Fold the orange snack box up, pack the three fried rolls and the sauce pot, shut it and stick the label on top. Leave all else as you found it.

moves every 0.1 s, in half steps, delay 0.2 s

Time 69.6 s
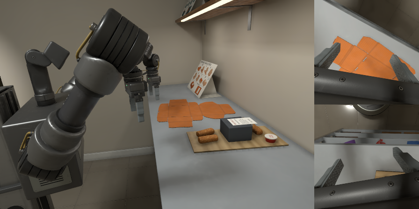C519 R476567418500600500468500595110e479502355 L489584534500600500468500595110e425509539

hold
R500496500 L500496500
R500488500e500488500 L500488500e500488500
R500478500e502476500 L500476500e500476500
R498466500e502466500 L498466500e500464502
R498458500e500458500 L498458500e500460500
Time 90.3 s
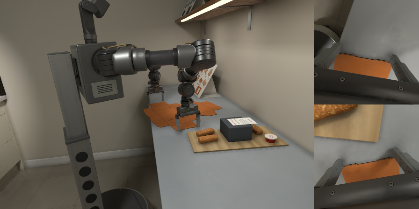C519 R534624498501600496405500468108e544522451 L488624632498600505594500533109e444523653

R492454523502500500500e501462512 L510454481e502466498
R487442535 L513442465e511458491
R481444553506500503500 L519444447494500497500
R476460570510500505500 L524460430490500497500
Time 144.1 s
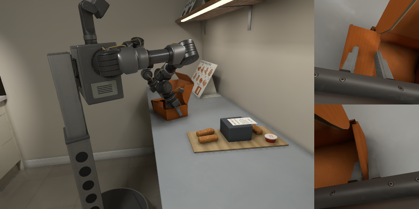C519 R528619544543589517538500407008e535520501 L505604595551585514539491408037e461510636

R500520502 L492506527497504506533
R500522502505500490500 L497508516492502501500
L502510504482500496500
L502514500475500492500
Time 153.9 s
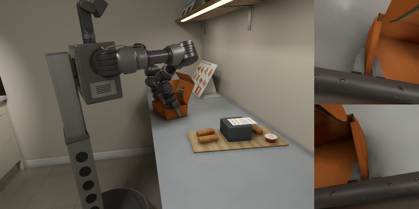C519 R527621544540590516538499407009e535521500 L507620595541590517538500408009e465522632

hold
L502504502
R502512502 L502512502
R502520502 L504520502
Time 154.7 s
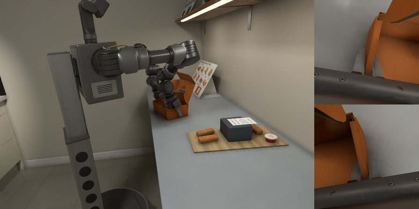C519 R528621545537592515538499408009e536522499 L508620596539590516538500408009e465522633

L502534502
hold
hold
R504536502503500490510 L504538502503500494510
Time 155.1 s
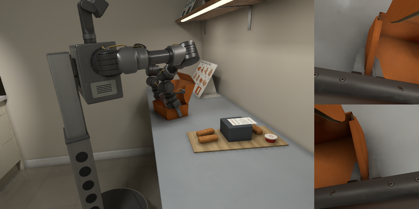C519 R528621545537592515538499408009e536522499 L508620596540590517539500408009e465522633

R504540502503500490505 L504540502503500494505
L504540502
hold
R508534503503502486500 L506536505
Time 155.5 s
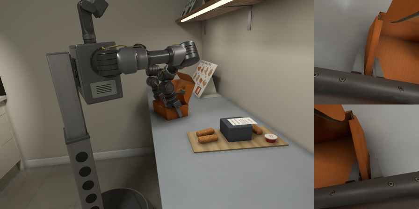C519 R527622545535593515539500408014e536522498 L507621596538591516538500408014e465522633

R508534503
hold
L507534507507500487500
hold
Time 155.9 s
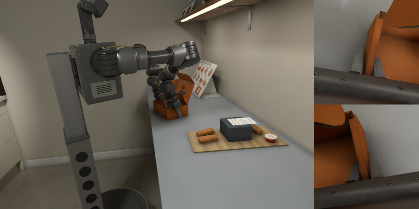C519 R527622545533593514539500408014e537522497 L507621595537592515538499408014e465523633

hold
hold
R508512501504502482518 L505512506507500487518
R508492501506502482500 L503492506507500485500
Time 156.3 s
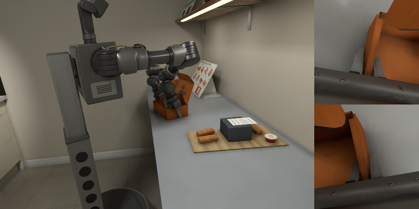C519 R527622545533593514539500408014e537522497 L507621595537592515538500408014e465523633

R504474500510502473500 L502474504510500477500
R498462500513502467500 L496464500512500473500
R494468499510500475500 L494472497
hold
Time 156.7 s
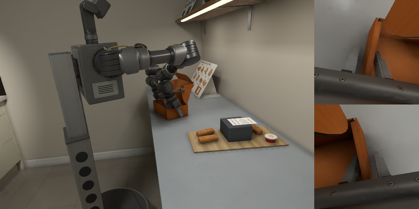C519 R527618545544588518538500408032e534520502 L507617596545587519538500408032e465520633

hold
hold
hold
hold
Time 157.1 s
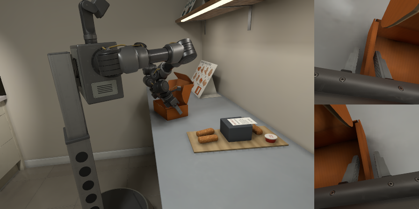C519 R527616545549585520538500408032e533519505 L507616596548585520538500408032e465520632

R498500500
hold
hold
hold
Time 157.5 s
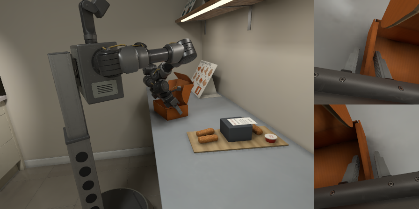C519 R527616545549585520538500408032e533519505 L507615596548585520538500408032e466520632

hold
L496502498
R498502498
R498502498 L496502500
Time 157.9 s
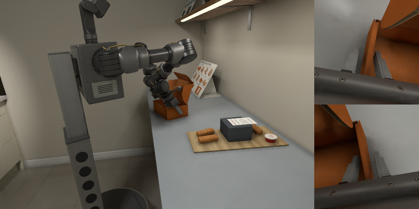C519 R527616545549585520538500408032e533519505 L507616596548585520538500408032e466520632

hold
hold
hold
R488458495501500506500e496436500 L488462495496500502500e496460502
R481418486503500512500e500394480 L474422494492500505500
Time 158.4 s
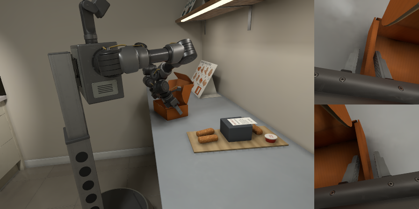C519 R527616544549585520538500408032e533519505 L506616596548585520538500408032e466520632

R485404465502502518500e513392439 L462404501487498509500
R493424439500504520500 L452416516483496513500
R513454417498504522500 L446438542479496516500
R531482402496506522500e543494345 L440462563478494520500
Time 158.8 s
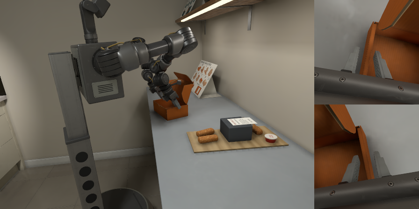C519 R524601540541589521537504407032e535500495 L501601596544588515539496408032e459504638

R537498395494508522500e536512337 L435476577476492520500
R537498393494508518500 L435478577476492520500
R533498392499508514500 L433478575478494520500
R533498392501508512500 L433476575478494520500
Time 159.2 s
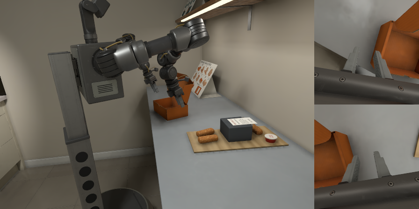C519 R530597520528594517532507406032e542500463 L488593609532595502545487411032e434501656

R533498394503508510500 L433476575478492520500e390498539
R537498395505508510500 L440478571478492518500e401496528
R535498397505506508500 L462486545487496513500e442498515
R535500395503506506500 L485496517
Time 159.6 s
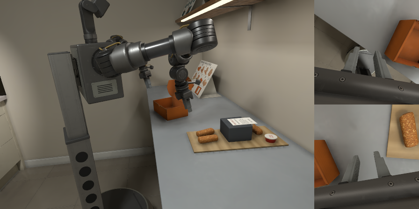C519 R537596498521596517526511404032e538504429 L475588625519597488551480417032e411500665

R535500395502508504500 L500498502500500502500
R537500393502508502500e433524392 L502500498
R537498395502508500500e430524404
R533496402502506500500
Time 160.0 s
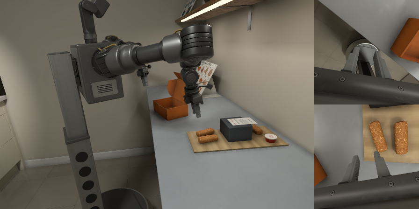C519 R544596476518597519521515403032e525509403 L471587628515597484553478418032e408501666

R517498439500504500500
R508500477500502500500
L502502502
hold
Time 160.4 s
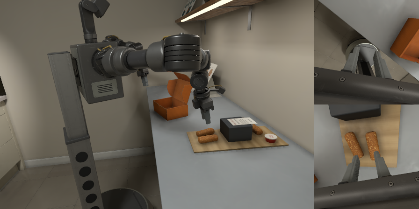C519 R550596460518596520517516403032e515513392 L471587628515597484553478418032e408501666

hold
hold
hold
R498498498 L500498498
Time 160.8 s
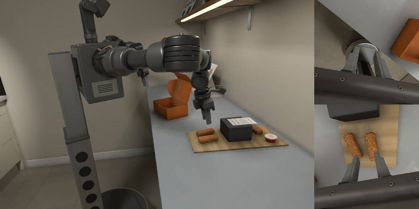C519 R550596460518596519517516403032e515513392 L471587628515597484553478418032e409501666

L500498500
hold
hold
hold
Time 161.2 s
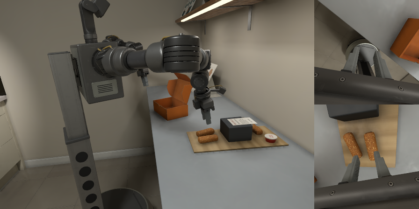C519 R550596460518596519517516403032e515513392 L471587628515598484553478418032e408500666

R498528498500500500514e500516500
R498554498e504524502
R496570496500498500500e504534500
R498566498e508532505
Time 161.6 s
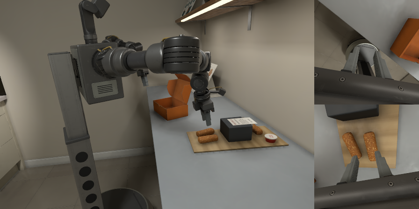C519 R549601459518596519517516403046e516516392 L471587628515597484553478418032e408501666

R500568498500498500500e511528509
R504566504
R507552507
R505538506
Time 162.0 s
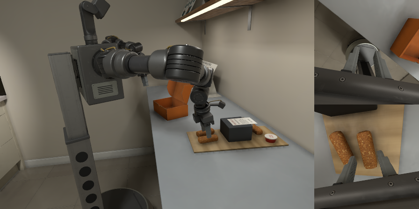C519 R550615459518597519519516403046e518522394 L471587628515598484553478418032e408501666

R502520504 L500500500
hold
hold
hold
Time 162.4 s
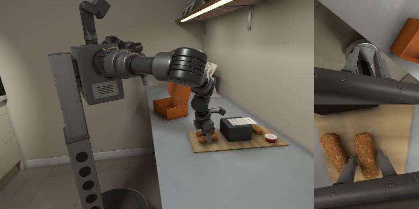C519 R550620460518597519519516403046e520523396 L471587628515597484553478418032e408501666

hold
hold
R502498502
hold
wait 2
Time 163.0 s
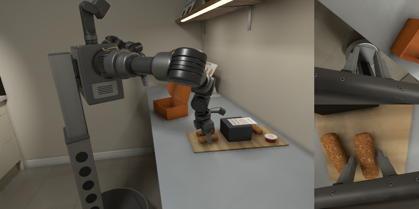C519 R551620461518596519519516403046e520523396 L471587628515597484553478418032e408501666

R500500500500500500497
R500500500500500500496
hold
R500500500500500500497
hold
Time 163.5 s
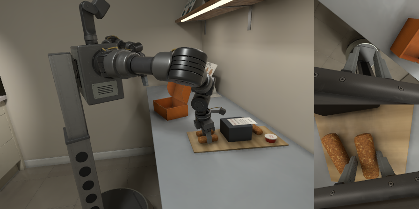C519 R551620461518596519518516403042e520523396 L471587628515597484553478418032e408501666

R500500500500500500497
hold
R500500500500500500497
hold
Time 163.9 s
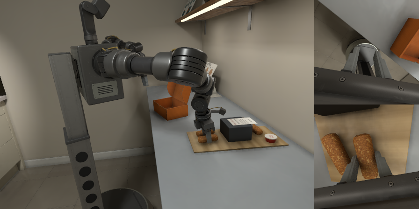C519 R551620461518596519518516403036e520523396 L471587628515597484553478418032e408501666

hold
hold
hold
R500480500500500500497
R500454500500500500496
